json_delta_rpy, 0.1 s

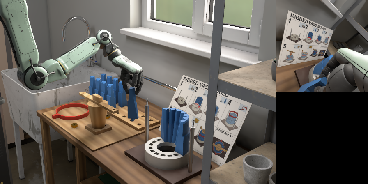R 492 -246 255, -7 -9 -99, 30 -95 7, 10, tips 19 35 148, 21 74 150, 8 54 76, -14 51 67. Camera -701 -1155 814, 75 56 -35, 59 -80 0

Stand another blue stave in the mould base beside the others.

{"arm": {"position": {"x": -13.4, "y": -19.9, "z": 0.7}, "rotation": {"roll": 0.1, "pitch": -0.1, "yaw": -4.8}, "grip": 0.00}}
